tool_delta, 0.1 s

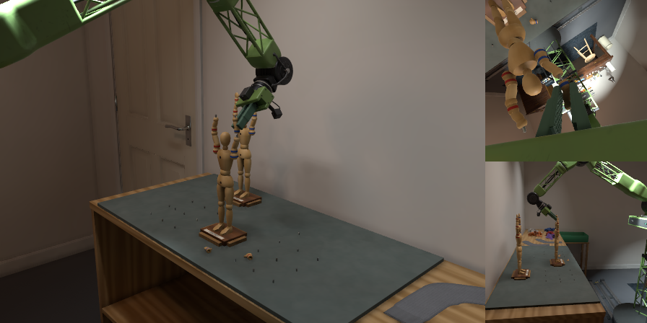R -17 282 1313, -48 63 -61, 57 -30 -76, 14. Base. Camera 1487, 0 28 96, 100 -1 0

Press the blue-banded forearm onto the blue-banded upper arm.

R505498503500500500486 B500500500
